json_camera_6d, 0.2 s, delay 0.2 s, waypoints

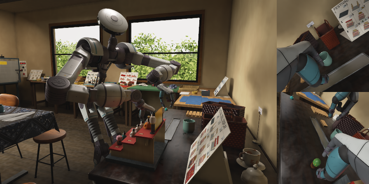R 69 223 1260, 4 98 19, 88 -12 45, 29, tips 21 24 153, 22 92 155, 9 54 93. L 222 100 1371, 5 99 11, -91 0 40, 19, tips 22 -30 153, 23 -85 155, 9 -54 93. Base. Camera 496, 1 -99 -15
{"right": {"position": [0.069, 0.223, 1.260], "rotation": [-0.465, -0.147, 0.873, 0.885, -0.118, 0.451], "gripper": 0.029, "thumb": [0.021, 0.024, 0.153], "index": [0.022, 0.092, 0.155], "middle": [0.009, 0.054, 0.093]}, "left": {"position": [0.222, 0.100, 1.371], "rotation": [-0.401, 0.122, -0.908, -0.915, -0.003, 0.404], "gripper": 0.019, "thumb": [0.022, -0.030, 0.153], "index": [0.023, -0.085, 0.155], "middle": [0.009, -0.054, 0.093]}, "base": [0.000, 0.000, 0.000]}

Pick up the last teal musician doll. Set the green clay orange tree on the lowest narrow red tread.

{"right": {"position": [0.070, 0.226, 1.261], "rotation": [-0.463, -0.145, 0.874, 0.885, -0.121, 0.449], "gripper": 0.029, "thumb": [0.021, 0.023, 0.153], "index": [0.022, 0.091, 0.154], "middle": [0.009, 0.055, 0.092]}, "left": {"position": [0.270, 0.121, 1.465], "rotation": [-0.211, 0.141, -0.967, -0.976, 0.027, 0.217], "gripper": 0.019, "thumb": [0.022, -0.030, 0.153], "index": [0.022, -0.086, 0.155], "middle": [0.009, -0.055, 0.093]}, "base": [0.000, 0.001, 0.000]}
